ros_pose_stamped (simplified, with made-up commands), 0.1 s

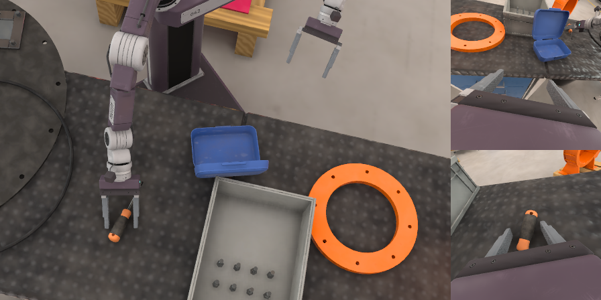R 552 -607 19, 66 -39 -64, -51 -86 -1, 72. L 452 119 159, 42 -63 -65, -83 -56 0, 110. Camera 999 -709 1576, -28 29 -91, 55 83 9
right_pose: {position: {x: 0.5521, y: -0.6074, z: 0.0191}, orientation: {x: 0.873, y: -0.243, z: 0.409, w: 0.109}}
right_gripper: {position: 0.0720}
left_pose: {position: {x: 0.4518, y: 0.1188, z: 0.1594}, orientation: {x: 0.800, y: -0.427, z: 0.371, w: 0.199}}
left_gripper: {position: 0.1100}

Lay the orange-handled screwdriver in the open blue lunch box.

right_pose: {position: {x: 0.5521, y: -0.6072, z: 0.0187}, orientation: {x: 0.872, y: -0.243, z: 0.409, w: 0.109}}
right_gripper: {position: 0.0650}
left_pose: {position: {x: 0.4519, y: 0.1188, z: 0.1592}, orientation: {x: 0.800, y: -0.427, z: 0.371, w: 0.199}}
